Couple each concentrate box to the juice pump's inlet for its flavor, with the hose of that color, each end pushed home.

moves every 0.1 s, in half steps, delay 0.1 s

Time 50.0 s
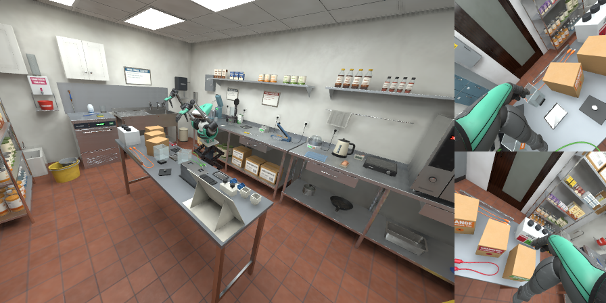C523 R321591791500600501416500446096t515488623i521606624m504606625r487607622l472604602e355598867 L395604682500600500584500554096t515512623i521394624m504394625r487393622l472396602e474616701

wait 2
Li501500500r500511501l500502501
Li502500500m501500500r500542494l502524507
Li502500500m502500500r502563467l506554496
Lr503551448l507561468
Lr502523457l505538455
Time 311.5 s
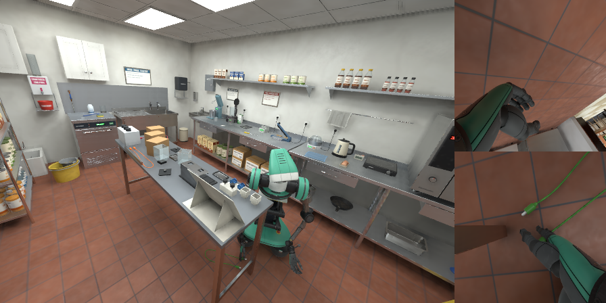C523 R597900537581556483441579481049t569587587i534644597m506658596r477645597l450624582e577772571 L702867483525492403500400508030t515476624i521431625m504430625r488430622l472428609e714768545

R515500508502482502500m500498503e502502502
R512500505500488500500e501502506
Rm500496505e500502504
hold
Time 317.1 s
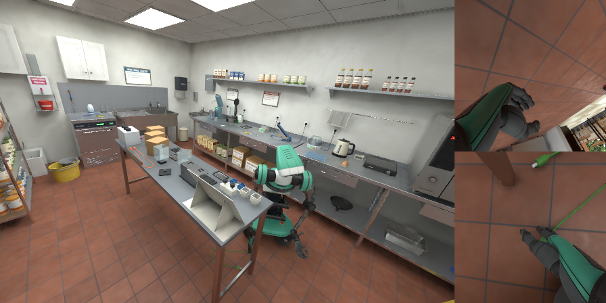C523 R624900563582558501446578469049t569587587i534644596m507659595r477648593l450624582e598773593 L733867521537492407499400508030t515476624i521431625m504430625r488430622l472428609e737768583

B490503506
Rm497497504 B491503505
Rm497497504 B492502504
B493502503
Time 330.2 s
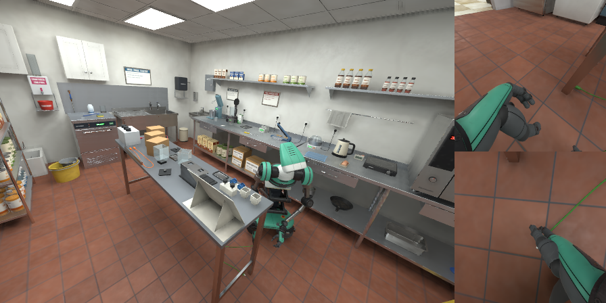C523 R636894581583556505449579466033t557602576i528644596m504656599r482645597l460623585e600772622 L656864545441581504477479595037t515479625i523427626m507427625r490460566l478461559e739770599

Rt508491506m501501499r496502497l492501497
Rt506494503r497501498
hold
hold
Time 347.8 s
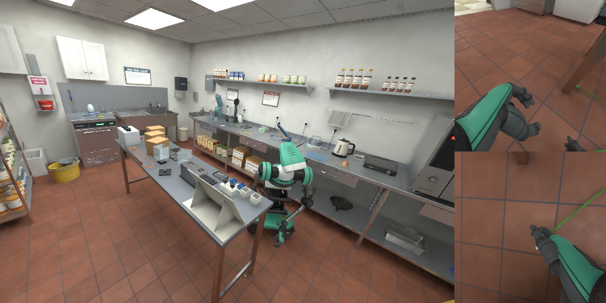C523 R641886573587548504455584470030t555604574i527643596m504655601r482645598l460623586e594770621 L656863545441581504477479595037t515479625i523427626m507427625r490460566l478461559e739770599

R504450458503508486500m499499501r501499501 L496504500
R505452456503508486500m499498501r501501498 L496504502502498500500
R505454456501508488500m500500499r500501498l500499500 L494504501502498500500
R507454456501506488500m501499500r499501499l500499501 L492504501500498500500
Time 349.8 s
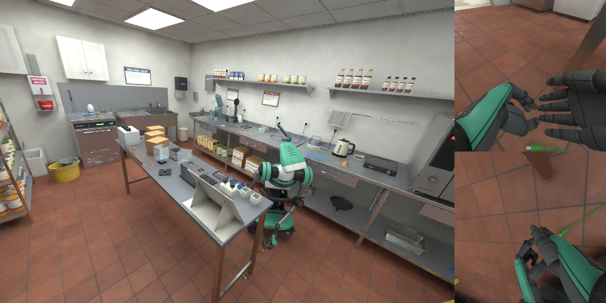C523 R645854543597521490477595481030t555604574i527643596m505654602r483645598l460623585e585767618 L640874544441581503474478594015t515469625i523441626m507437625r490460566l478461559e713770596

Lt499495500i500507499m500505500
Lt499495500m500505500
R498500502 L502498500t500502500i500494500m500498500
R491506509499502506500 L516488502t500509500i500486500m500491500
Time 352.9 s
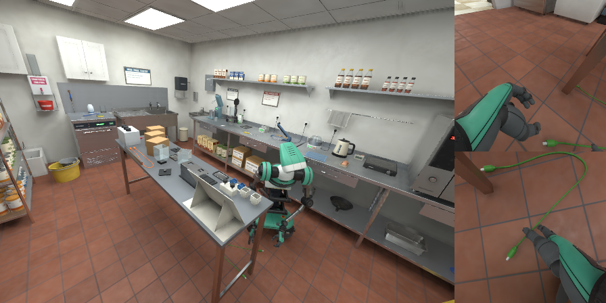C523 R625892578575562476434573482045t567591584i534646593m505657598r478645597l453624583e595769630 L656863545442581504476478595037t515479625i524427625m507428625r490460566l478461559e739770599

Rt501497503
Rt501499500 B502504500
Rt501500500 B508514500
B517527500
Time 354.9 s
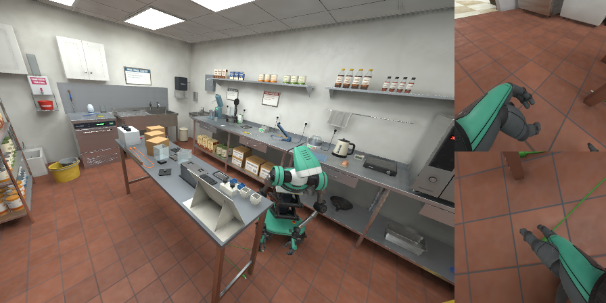C523 R652893561576561480435573478048t569588587i534646593m505657597r477645597l451623583e620769611 L682863527442581504477479595037t515479625i524427625m507428625r490460566l478461559e765770581

R508526517502490498500
R487524505502498502500
R486522501
R488518497500498502500
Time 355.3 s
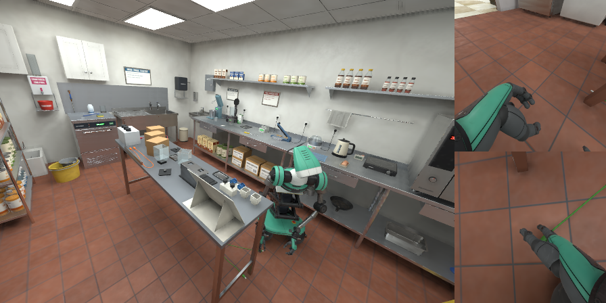C523 R652898564578561485437573474048t569588587i534646593m505657597r477645597l451623583e618770595 L682864527442581504477479595037t515479625i524427625m507428625r490460566l478461559e765770581

R498514496
R500510498500498502500
hold
hold
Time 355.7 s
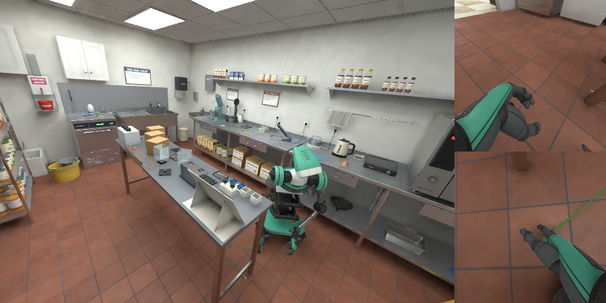C523 R651901563577562486437573473048t569588587i534646593m505657597r477645597l451623583e626771590 L682864527442581504477479595037t515479625i524427625m507428625r490460566l478461559e765770581

hold
hold
hold
R502500502
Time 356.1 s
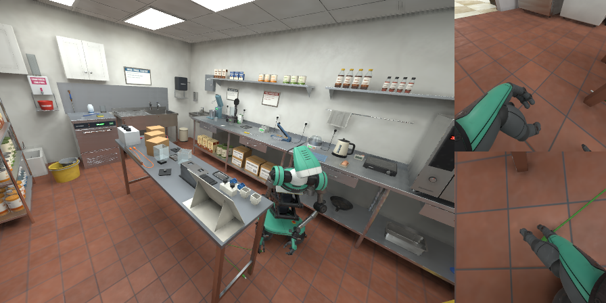C523 R651901563577562486437573473048t569588587i534646593m505657597r477645597l451623583e627771590 L682864527442581504477479595037t515479625i524427625m507428625r490460566l478461559e765770581

R504502502
hold
R502500500
hold
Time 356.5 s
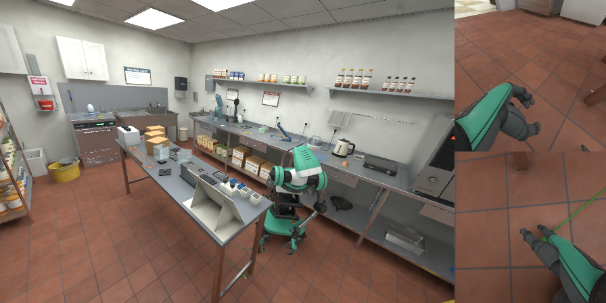C523 R651902563577562486437573473048t569588587i534646593m505657597r477645597l451623583e629772590 L682864527442581504477479595037t515479625i524427625m507428625r490460566l478461559e765770581

hold
hold
Rt499502498i499500501
Rt495507495i497499502m500499501r500503496
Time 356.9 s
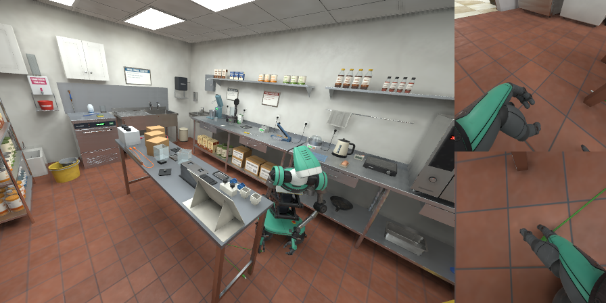C523 R651902563577562486437573473048t569588587i534646593m505657597r477645597l451623583e628772590 L682864527442581504477479595037t515479625i524427625m507428625r490460566l478461559e765770581

Rt493511492i494498503m499498503r502503496l503501499
Rt494511490i494498503m499497504r504501499l506502499
Rt492509493r504501499l507500501
Rt492506497r503499501l506500501
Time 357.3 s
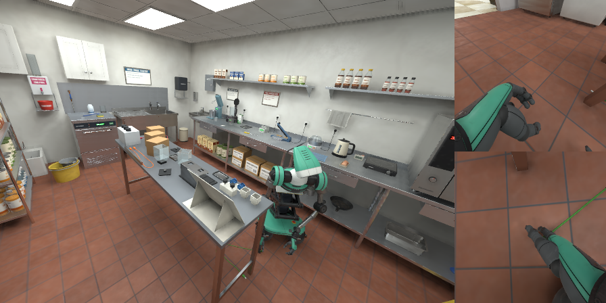C523 R651902563577562486437573473035t563600576i528644596m505655601r480645597l456623584e628772590 L682863527442581504477479595037t515479625i524427625m507428625r490460566l478461559e765770581

Rt494503499m499499501r502500499
Rm499499501r502500500l501500500
Rr502502497
Rm499500500r501500500l500500499
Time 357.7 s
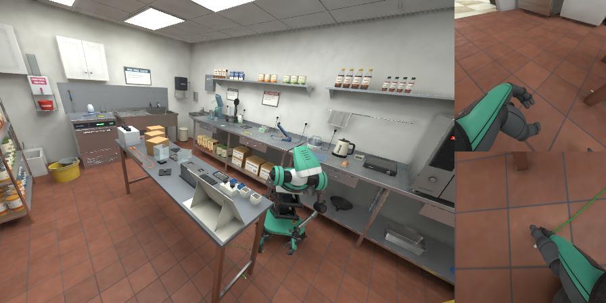C523 R651902563577562486437573473030t555604574i527644597m505653602r482643600l461621588e628772590 L682864527442581504477479595037t515479625i524427625m507428625r490460566l478461559e765770581

Rt507496501i499499501m499500500l500500499
Rt527473512i498495504m499499501r501501498
Rt527440529i496491507m499488506r502498500l502501498
Rt501410538i495489507m499482506r504495501l505504496
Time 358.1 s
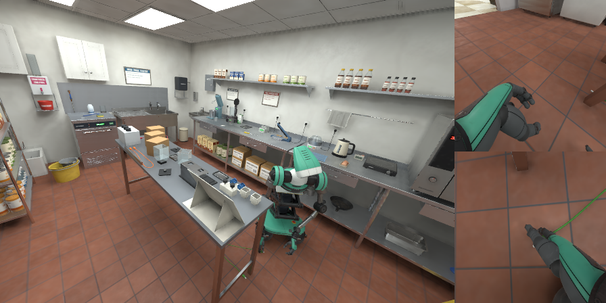C523 R651901563577562486437573473041t573590581i525640600m505652603r482641602l461619591e628772590 L682864527442581504477479595037t515479625i524427625m507428625r490460566l478461559e765770581

Rt456398528i496491506m499483504r504490504l507505495
Rt437417505i498495503m498491500r504493502l506505494
Rt449455494m498496499r504498499l503504496
Rt473478489m497495499r504500498
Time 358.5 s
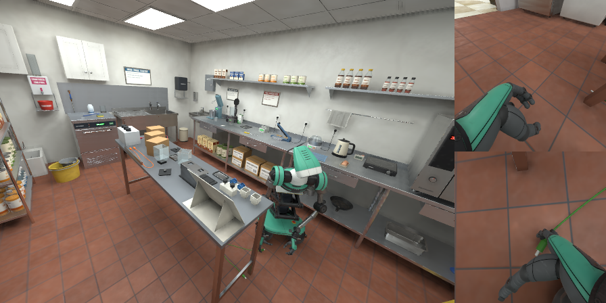C523 R651902563577562486437573473096t532477615i521630607m506633608r484632605l468623586e628772590 L682864527442581504477479595037t515479625i524427625m507428625r490460566l478461559e765770581

Rm497495500r505498498
Rt495496495
Rt498498498m496497501r506499499
hold
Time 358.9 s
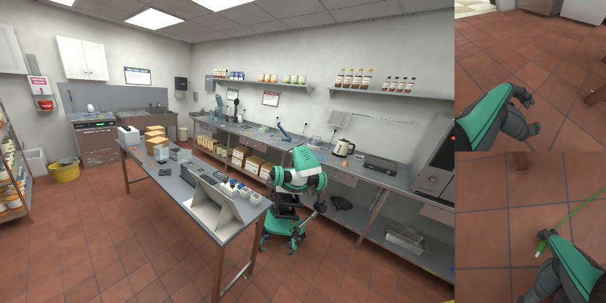C523 R651902563577562486437573473096t516465607i521630607m506630607r485629604l469625583e628772590 L682864527442581504477479595037t515479625i524427625m507428625r490460566l478461559e765770581

Rt499498498m495498501r507500500
hold
Rm494499501r508501500
hold
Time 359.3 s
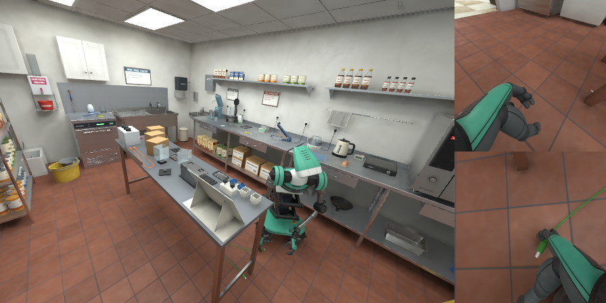C523 R651902563577562486437573473096t516464606i521630607m506629607r485629604l469625583e628772590 L682864527442581504477479595037t515479625i524427625m507428625r490460566l478461559e765770581

Rm493499501r509501500
Rr509501499
Rm492499501r510501499
Rt498498498
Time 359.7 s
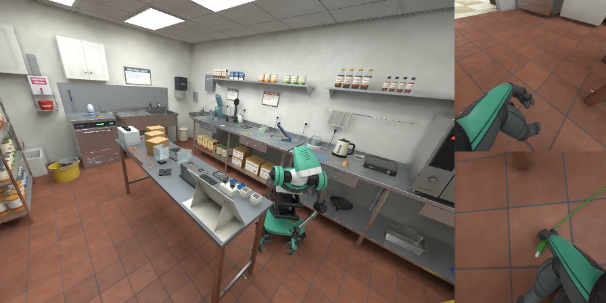C523 R651902563577562486437573473096t516464606i521630607m506630608r485630605l469625583e628772590 L682864527442581504477479595037t515479625i524427625m507428625r490460566l478461559e765770581

Rm491499501
Rr511500499
R500500498 L502498500t500501500i500499500m500498500
R497498490500504500500t497498498m490498501 L508494499500500504500
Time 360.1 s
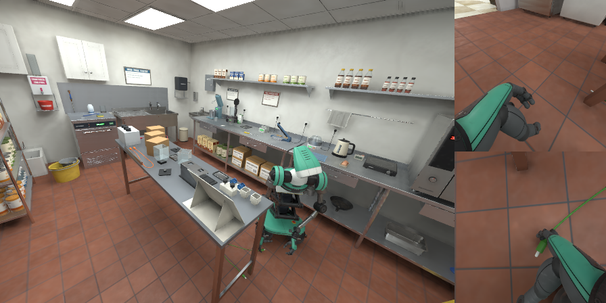C523 R651901563577562486437573473096t516464606i521630607m506631608r486631605l469625583e628771590 L682863527442581504477479595037t515479625i524427625m507427625r490460566l478461559e765770581

R496496479500508500500r512500499 L516490498499500506500
R495492473502510498500t499500500m489497501 L528484497497498510500
R495490471502512498500t501500501 L538480498497498514500
R493486471504514496500t502501501r513500499 L549474497496498520500
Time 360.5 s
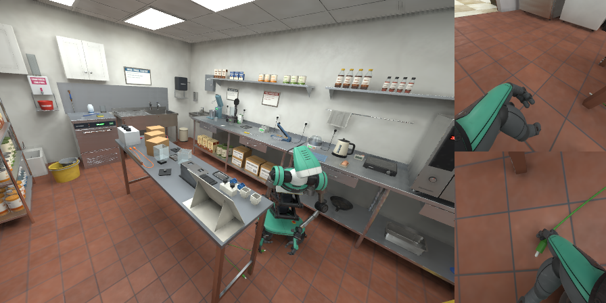C523 R651901559577561483436574478096t513463605i521630607m506631608r486631605l469625583e627771588 L686861527437578502477479595039t515480625i524426625m507426625r490460566l478461559e769770583

R497480472505516494500m488497501r513500498 L555470494496498522500
R497472470505518492500 L561468494496498524500
R495464469503520488500r514499498 L561466494496498524500
R489450469500520484500m487497500 L561466494496498524500
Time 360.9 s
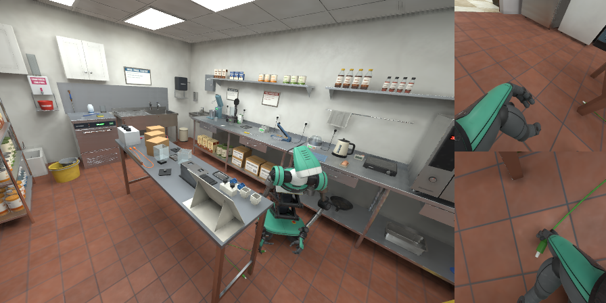C523 R650896553577559475437577488096t515464606i521630607m506630609r486631604l469625583e618769589 L697854526426568499480479596039t515480625i524426625m507426625r490460566l478461559e779767589

R489438473498520480500 L561466494496498524500
R490432477496518477500 L561468494495496526500
R494428479497516476500m486498500r515499499e423456482 L559468494494496523500e491498565
R495426485495516475500e426450472 L549468495494498523500e486500555
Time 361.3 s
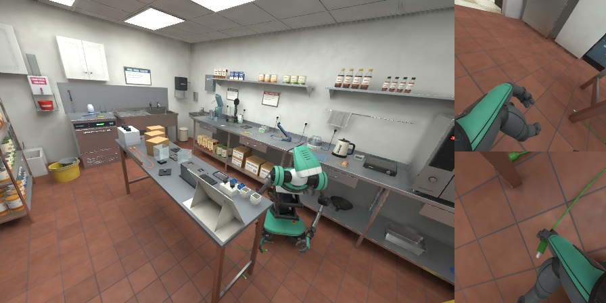C523 R648884547580548464447585495096t515464606i521630607m506629609r486631604l469625583e605764595 L709847524416554496481478596039t515480625i524426625m507426625r490460566l478461559e784764601

R497420488493516475500r516499499e432448479 L539468494496498524500
R503416490491514475500m485499499 L529468493495496526500
R507412487490512477500 L521466492493496525500
R512412485488512477500 L511468493494498523500
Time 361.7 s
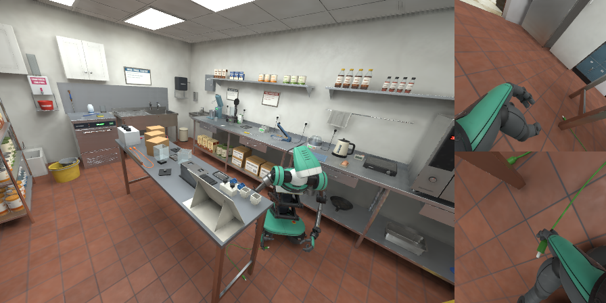C523 R647867543582532453462592496096t515464606i521630607m506630608r486632604l469625583e592755591 L716840523408539493483479596039t515480625i524426625m507426625r490460566l478461559e782764609

R514412483487510474500m484498500r517498500 L503468492496498524500
R518414482485510472500 L495468493496498524500
R518414480485510472500 L489468493496496524500
R518414480485510474500r518497500 L481468494496498524500
